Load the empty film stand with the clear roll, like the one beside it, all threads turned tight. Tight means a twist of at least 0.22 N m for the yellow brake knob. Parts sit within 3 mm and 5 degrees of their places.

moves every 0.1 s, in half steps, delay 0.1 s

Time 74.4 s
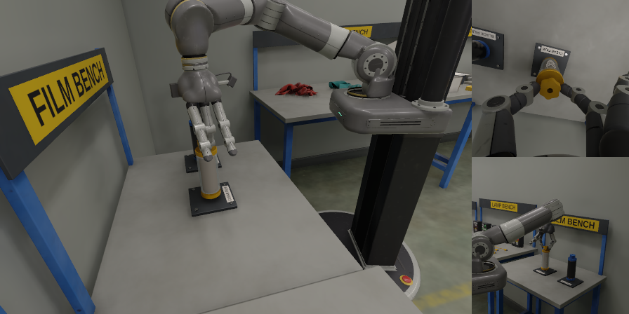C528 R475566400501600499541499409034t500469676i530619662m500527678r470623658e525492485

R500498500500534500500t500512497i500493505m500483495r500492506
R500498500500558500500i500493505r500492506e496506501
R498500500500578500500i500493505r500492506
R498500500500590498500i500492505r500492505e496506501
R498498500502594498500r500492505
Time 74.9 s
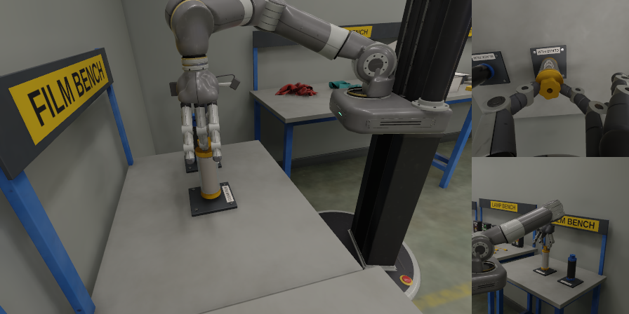C528 R474566400501600499492499400032t500470676i530610669m500526678r470611668e524493486

R498500500502594500500i500496502r500492505e498504500
R500500500500594500500i500496502r500492505
R498500500500594500500i500496502e499508504
R498500500502594498500i500495502
R498500500500594498500e498506502
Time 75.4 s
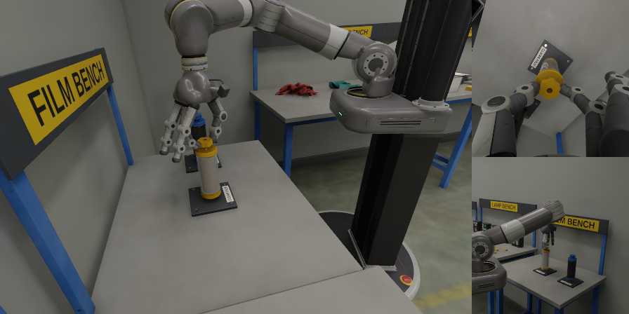C528 R474566400501600499422500437032t500470676i530602673m500525678r470601674e524494486

R498500500500596500500i500496502
R500500502500594500500i500495502e496506503
R500500500502594500500
R498500500500594498500e496508503
R500500500500594498500
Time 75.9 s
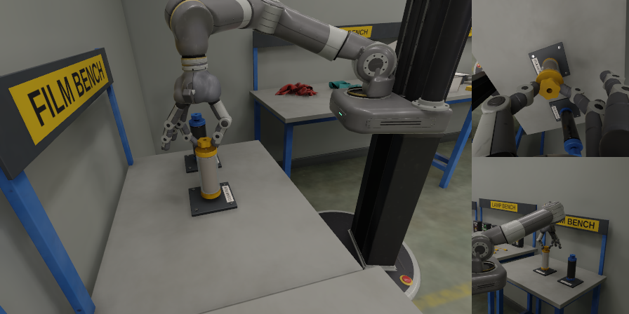C528 R474566401501600499405501531032t500470676i530595676m500525678r470600675e523495487

R500500502500596498500e497510505
R500500500502596500500
R500500500502594500500e496510503
R500500500500594500500e493520507
R500500502500594498500e493524507
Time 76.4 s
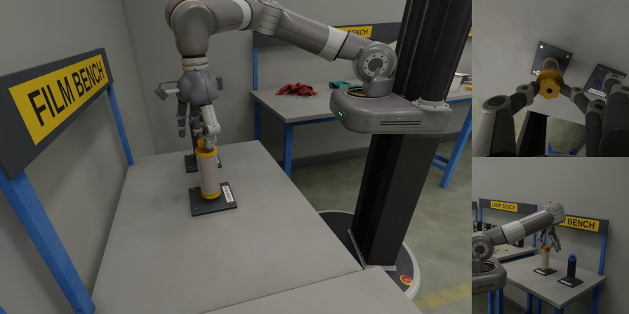C528 R474567401501600499466501594032t500470676i530594676m500525678r470600675e522498488

R500500502500594498500
R500500500500596500500m500486495e491528505
R500500500502600500500e478566503
R500500500500590498500e476582501
R500500500500564498500e486558502
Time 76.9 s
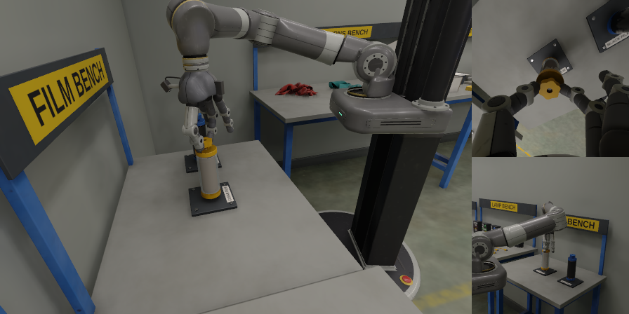C528 R475567401501600499554500584032t500470676i530594676m500526678r470600675e518511489

R500500502500544500500m500484495
R500500500502538500500e495518497
R500500502502536500500e493532495
R500500500500534500500e488562490
R500498500500538500500e487588482
